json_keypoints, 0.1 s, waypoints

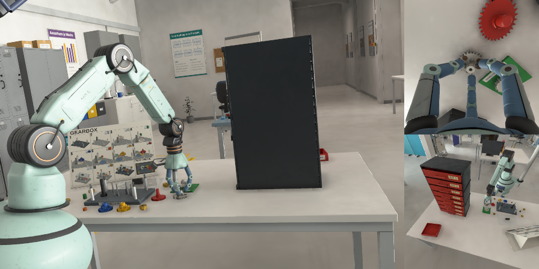R 492 1 32, 0 0 -100, 85 52 0, 32, tips 0 -24 146, 21 12 147, -20 12 146. Base. Camera -524 -1008 472, 75 64 -16, 63 -77 -12
{"arm": {"points": [492.5, 0.4, 152.0, 470.2, -12.9, 31.9, 514.5, 14.3, 32.0], "thumb": [0.0, -24.5, 146.5], "index": [20.8, 12.0, 146.6], "middle": [-20.3, 11.9, 146.1]}, "base": [0.0, 0.0, 0.000]}

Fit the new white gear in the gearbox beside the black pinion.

{"arm": {"points": [496.4, 4.3, 167.0, 474.1, -10.1, 47.0, 518.3, 17.9, 46.9], "thumb": [0.0, -24.4, 146.5], "index": [20.7, 12.2, 146.6], "middle": [-20.5, 11.7, 146.0]}, "base": [-0.4, -0.3, 0.000]}
